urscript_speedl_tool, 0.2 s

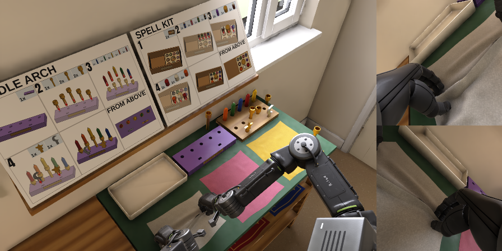R 68 1079 585, -1 100 1, -65 -1 76, 5, tips 13 32 104, 17 51 105, 3 49 105, -11 45 102, -23 46 92. L -65 1079 468, 0 100 1, 65 1 -76, 26, tips 13 -20 104, 17 -58 105, 3 -59 105, -11 -60 103, -23 -61 92. Base. Camera 1091, 0 72 70, 100 0 0

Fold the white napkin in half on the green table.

speedl(in_tool([0.000, 0.000, 0.003, 0.00, 0.00, 0.00]), a=5) # right
rq_move(230) # right
set_thumb([0.000, 0.000, 0.000]) # right
set_index([0.000, 0.000, 0.000]) # right
set_middle([0.000, 0.000, 0.000]) # right
set_ring([0.000, 0.000, 0.000]) # right
set_little([0.000, 0.000, 0.000]) # right
speedl(in_tool([0.000, 0.000, 0.000, 0.00, 0.00, 0.00]), a=5) # left
rq_move(211) # left
set_thumb([0.005, -0.079, -0.014]) # left
set_index([0.000, 0.033, -0.009]) # left
set_middle([0.000, 0.010, -0.009]) # left
set_ring([0.000, 0.020, 0.000]) # left
set_little([0.000, 0.028, 0.000]) # left
set_base([0.000, 0.000, 0.00])
